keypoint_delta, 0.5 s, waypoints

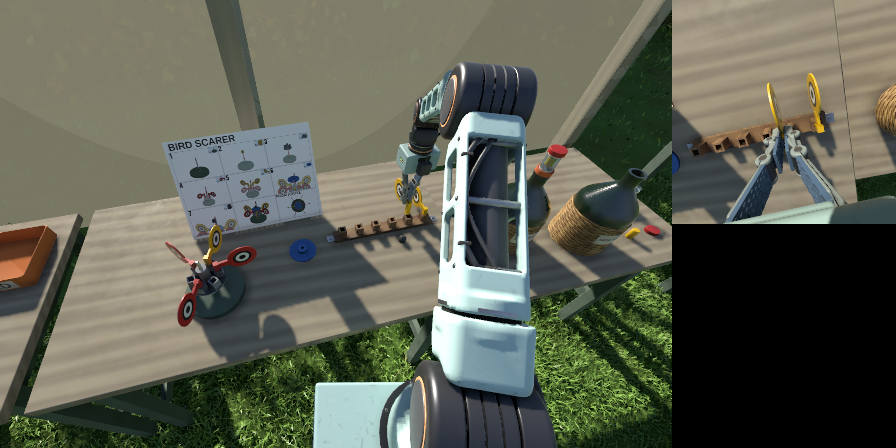R 218 662 651, -1 100 0, 96 1 27, 5. Base. Camera 772, 0 77 63, 100 0 0

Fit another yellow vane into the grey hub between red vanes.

R340461425508499493490499506
